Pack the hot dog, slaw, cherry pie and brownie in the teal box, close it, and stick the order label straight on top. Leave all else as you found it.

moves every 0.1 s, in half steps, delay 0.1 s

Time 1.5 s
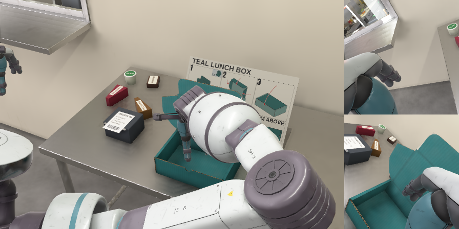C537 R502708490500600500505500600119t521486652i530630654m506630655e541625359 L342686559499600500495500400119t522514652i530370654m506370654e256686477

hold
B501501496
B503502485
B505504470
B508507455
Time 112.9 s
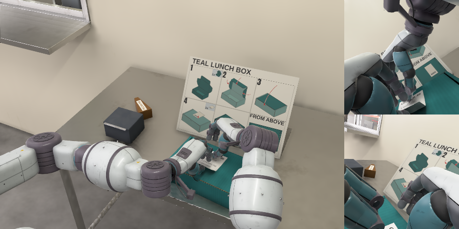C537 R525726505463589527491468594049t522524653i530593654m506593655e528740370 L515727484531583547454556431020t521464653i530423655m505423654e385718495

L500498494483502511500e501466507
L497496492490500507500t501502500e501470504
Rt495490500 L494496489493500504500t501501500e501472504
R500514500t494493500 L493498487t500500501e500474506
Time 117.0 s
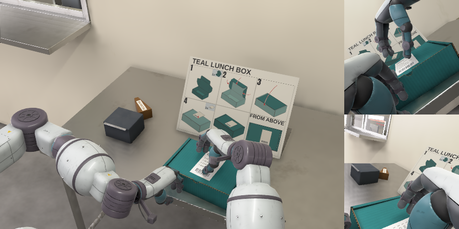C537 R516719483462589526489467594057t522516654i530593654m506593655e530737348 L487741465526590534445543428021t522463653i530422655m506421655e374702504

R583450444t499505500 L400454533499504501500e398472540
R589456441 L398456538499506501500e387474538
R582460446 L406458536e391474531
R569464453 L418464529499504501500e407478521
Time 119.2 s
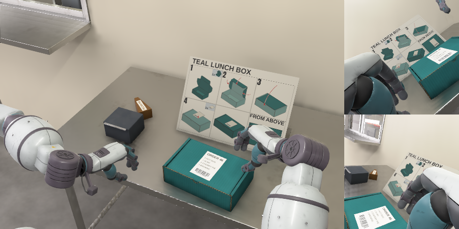C537 R542704467462589526489468594050t521523653i530593654m506593655e533725341 L454725476528590532440543432024t521464653i530420655m506420655e335692516

R454532589 Lt500511500i500489500m500489500
R447534602 Lt500511500i500489500m500489500
R441536608 Lt500509500i500492500m500492500
R441536608501500499500
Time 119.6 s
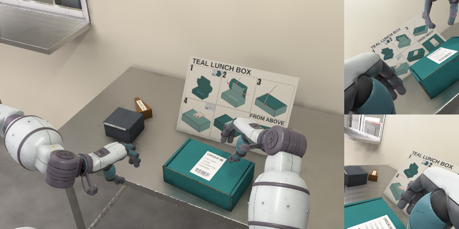C537 R532710487462589526489468594050t521523653i530593654m506593655e532732360 L454725476528591532440542432053t521478653i530405655m506405655e335692516

R444536602
R450536591
R464542565
R479548541
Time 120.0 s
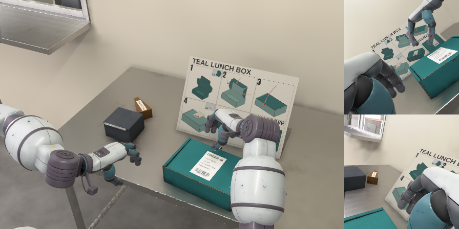C537 R522717505462589525488468594050t521523653i530593654m506593655e529736373 L454725476528591532440542432059t521482653i530402655m506402655e335692516

R489548520
R494540509
R504522499
R511510491
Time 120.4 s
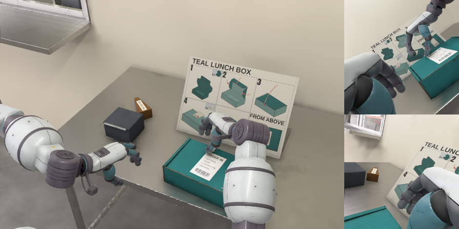C537 R519726511462589526489468594050t521523653i530593654m506593655e526741376 L454725476528591532440543432059t521482653i530402655m506402655e335692516

R524508484t499499500
R534506477t498497500e508492477
R541504473t497496500e510490473
R541504470t497494500
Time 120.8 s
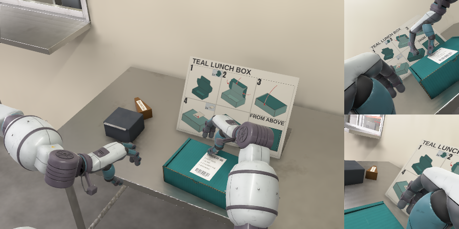C537 R524727508463589526489468594046t523527653i530593654m506593655e528739372 L453725476528590532440543432059t521482653i530402655m506402655e335693516

R538504473t496494500
R531504480t496494501
R524506484t496494501
R518502490
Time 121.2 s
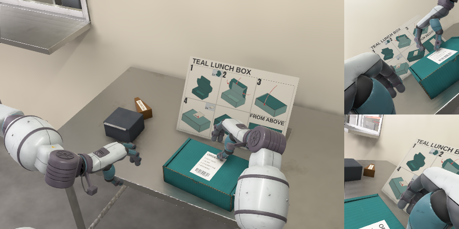C537 R530726504463589526489467594048t523525653i530593654m506593655e528739369 L453725476528590532440543432059t521482653i530402655m506402655e335693516

R514484491t496493500
R513464490t496493500
R520444469t499498500
R531434443t502503500
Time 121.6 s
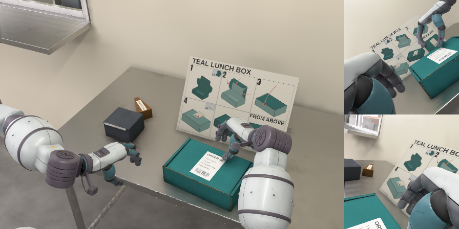C537 R533722501463589526489468594054t519519653i530593654m506593655e530735368 L454725476528591532440542432059t521482653i530402655m506402655e335693516

R546432416
R553438403t502503500
R552450405
R543458419
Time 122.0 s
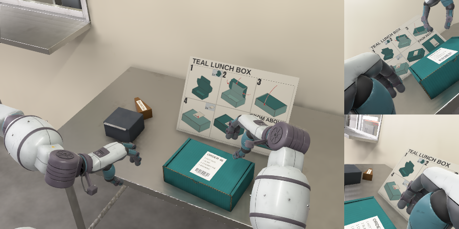C537 R541710486463589527489467594051t521522653i530593654m506593655e533730359 L454725476528590532440543432059t521482653i530402655m506402655e335693516

R532468439e508470458
R524478459e505478472
R513490479e503488486
Re501496496
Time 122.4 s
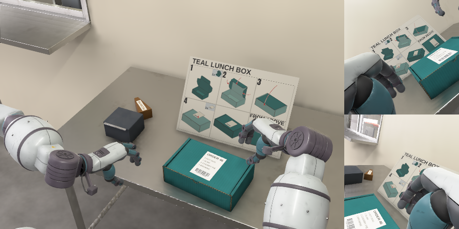C537 R548702472463589527489467594051t521522653i530593654m506593655e534724348 L454725476528590532440543432059t521482653i530402655m506402655e335693516

R500500500
hold
hold
hold
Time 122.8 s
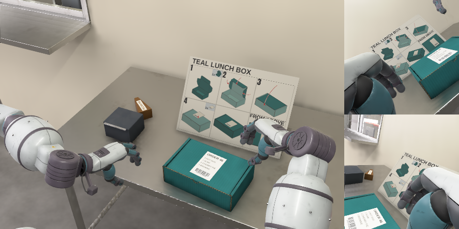C537 R548702472463589526489468594051t521522653i530593654m506593655e534723348 L454725476528591532440543432059t521482653i530402655m506402655e335693516

hold
hold
hold
hold
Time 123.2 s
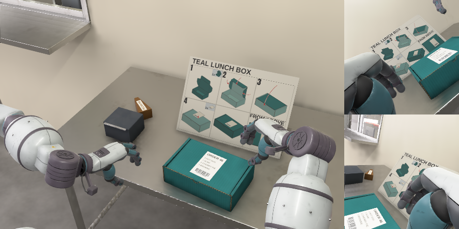C537 R548702472463589526489468594051t521522653i530593654m506593655e534723348 L454725476528591532440543432059t521482653i530402655m506402655e335693516

hold
hold
hold
hold
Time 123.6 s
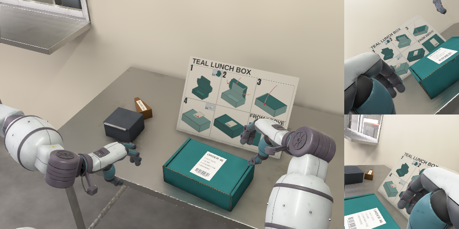C537 R548702472463589526489468594051t521522653i530593654m506593655e534723348 L454725476528591532440543432059t521482653i530402655m506402655e335693516

done
